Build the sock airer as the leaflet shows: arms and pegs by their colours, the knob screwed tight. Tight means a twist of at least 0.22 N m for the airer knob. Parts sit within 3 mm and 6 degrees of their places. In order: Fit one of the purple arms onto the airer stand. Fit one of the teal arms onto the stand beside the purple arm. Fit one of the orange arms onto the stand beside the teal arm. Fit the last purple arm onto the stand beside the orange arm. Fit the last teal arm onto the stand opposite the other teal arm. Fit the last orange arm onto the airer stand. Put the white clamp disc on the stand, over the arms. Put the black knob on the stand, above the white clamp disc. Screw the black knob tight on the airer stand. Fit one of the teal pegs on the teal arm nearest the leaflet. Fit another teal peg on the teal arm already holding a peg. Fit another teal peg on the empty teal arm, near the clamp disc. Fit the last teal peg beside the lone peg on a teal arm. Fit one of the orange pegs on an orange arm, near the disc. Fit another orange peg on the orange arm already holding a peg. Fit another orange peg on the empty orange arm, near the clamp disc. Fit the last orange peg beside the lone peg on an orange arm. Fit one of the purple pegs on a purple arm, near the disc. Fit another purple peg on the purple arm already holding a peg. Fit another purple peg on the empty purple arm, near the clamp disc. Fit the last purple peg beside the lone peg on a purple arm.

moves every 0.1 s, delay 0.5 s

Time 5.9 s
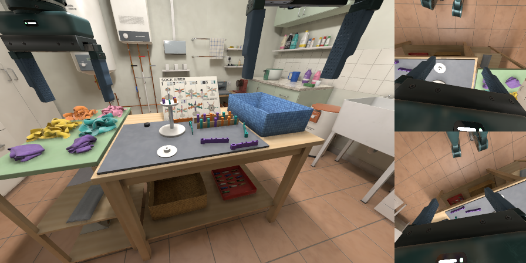C528 R535506301499600500400499497110e591480260 L444519315500600500400500498110e399490260 E499529

hold
R500498500 L500498500
R500494500e500494500 L500494500e500494500
R500489500e500488500 L500489500e500488500
R500484500e501482500 L500483500e500483500
R500479500e500480500 L500479500e500480500
R500474500e498478500 L500474500e502477500
R500474500e498478501 L500475500e502477500
R500477500e500478500 L500477500e501478500
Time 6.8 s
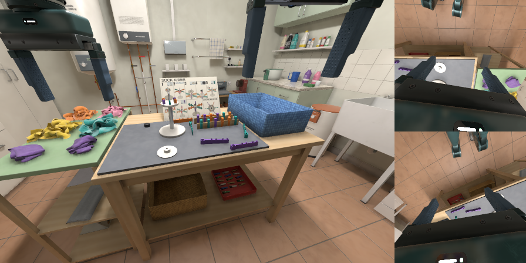C529 R535505301499600500400499497110e591480260 L444518315500600500400500498110e399490260 E499529

R500480500e500479500 L500479500e499479500
R500480500e500479500 L500479500e500479500
R500479500e500479500 L500479500e500479500
R500478500e500479500 L500478500e500478500
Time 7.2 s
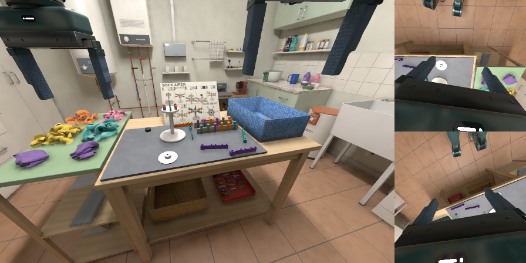C528 R535504301499600500400499497110e591479260 L444517315499600500400499498110e400489260 E499529

R500480500e500479500 L500480500e499479500
R500480500e500479500 L500480500e499479500
R500479500e500479500 L500480500e500479500
R500479500e500479500 L500479500e500479500
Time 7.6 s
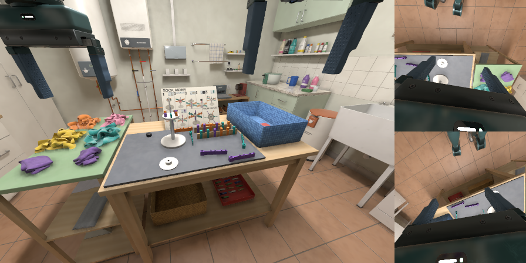C528 R535504301499600500400499497110e591479260 L444517315500600500400499497110e400489260 E499529

R500479500e500480500 L500479500e500479500
R500480500e500479500 L500480500e500479500
R500479500e500479500 L500480500e500479500
R500480500e500479500 L500480500e499479500
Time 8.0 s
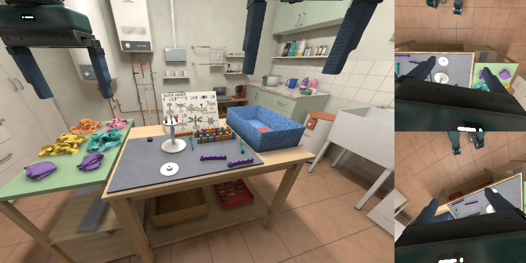C529 R535504301499600500400499497110e591479260 L444517315500600500400500497110e400489260 E499529

R500480500e501479500 L500480500e499480500
R500483500e502480500 L500482500e498480500
R500488500e502483500 L500487500e498484500
R500493500e501490500 L500493500e499491500
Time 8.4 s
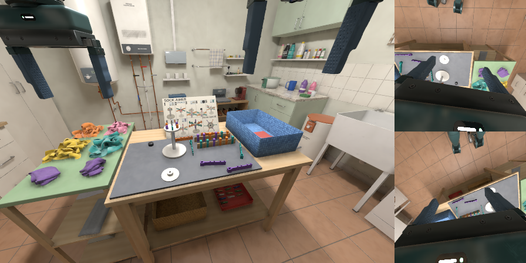C528 R535504301499600500400499497110e591479260 L444517315499600500400499498110e400489260 E499529

hold
hold
hold
hold
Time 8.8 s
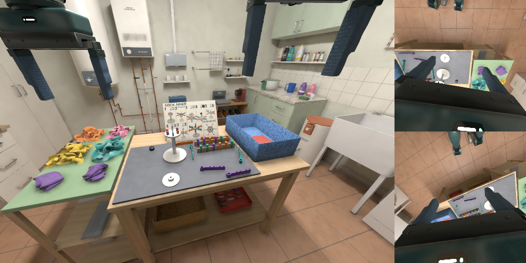C528 R535506301499600500400499497110e591480260 L444518315500600500400500498110e399490260 E499529

hold
B505501507
B513503518
B522506532
B530509544
B537512555
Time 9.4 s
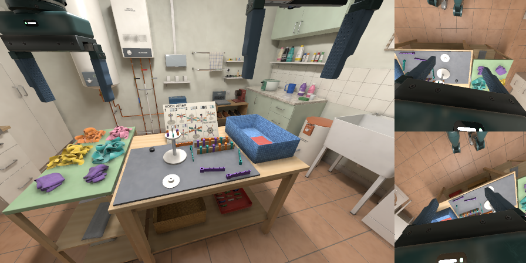C528 R535506301499600500400499497110e591480260 L444518315500600500400500498110e399490260 E499529

B543514564
B548515571
B551516575
B552517577
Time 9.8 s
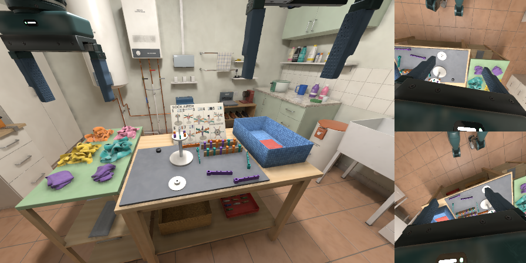C528 R535506301499600500400499497110e591480260 L444518315499600500400499498110e399490260 E499529

B551517575
B549516572
B545515567
B539513560
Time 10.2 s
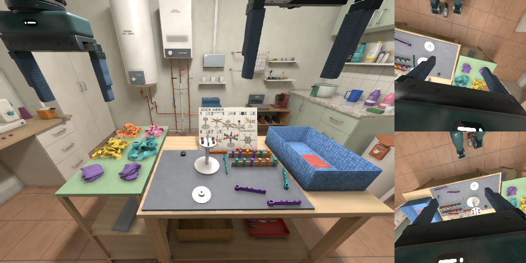C529 R535506301499600500400499497110e593480254 L444518315499600500400499497110e401490260 E499529

B533511550
B526508539
B518505526
B509502512
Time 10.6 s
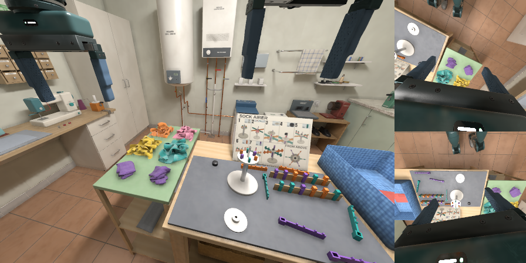C529 R535506301499600500400499497110e593480255 L444519315500600500400500497110e401490259 E499529

hold
hold
hold
hold
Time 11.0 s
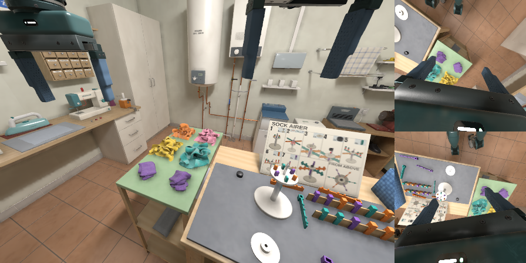C529 R535506301500600500400500497110e591480260 L444519315500600500400500498110e400490259 E499529

hold
hold
hold
E496502
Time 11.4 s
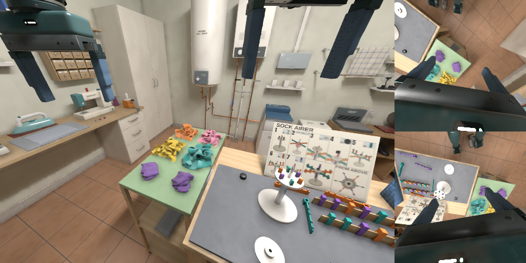C528 R535506301499600500400499497110e591480260 L444518315500600500400500498110e399490260 E499529

E476509
E445521
E411533
E387543
E380545
E392541
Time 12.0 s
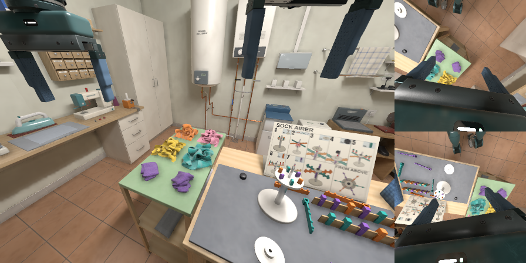C529 R534505302499600500400499495110e590480262 L442518313500600500400500495110e399489257 E497529

E423529
hold
hold
hold
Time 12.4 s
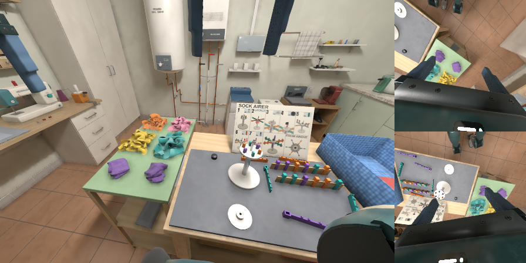C538 R501502309499600500411499455110e569476296 L412515283500600500411500455110e395486214 E473538

hold
hold
hold
hold
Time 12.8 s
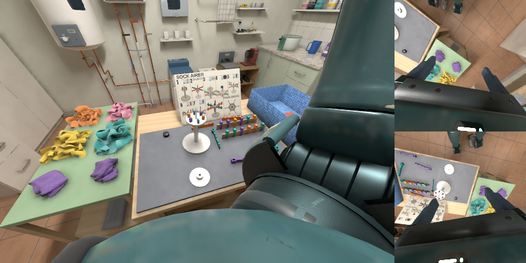C544 R480500307499600500425499434110e549474311 L401513259500600500425500434110e402484188 E459544

R507511503500506500495
R514524507500513500487e518513515
R523538512500521500500e527521523
R528548516500526500489e532529527
R530552516500528500500e534535527
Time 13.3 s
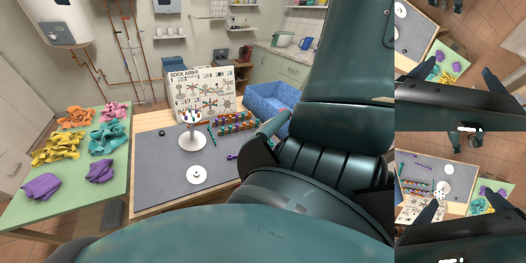C544 R479500307499600500426499433110e548474312 L401512258500600500426500433110e403484187 E458544

R531553516500529500491e534538524
R531553516500529500500e533542522
R532553516500530500490e533544518
R531553516500530499500e532546513
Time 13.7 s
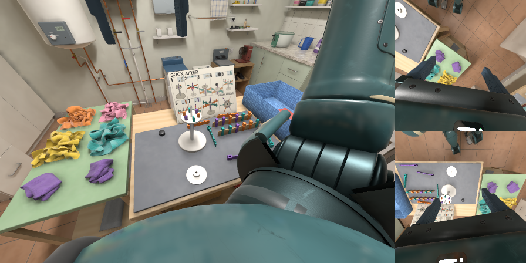C544 R488515311499600500410499456088e559482320 L401512258500600500426500433110e403484187 E458544

R531553516500529499490e532550509
R531554517500530500500
R531552517500529500491
R531553516500529500500
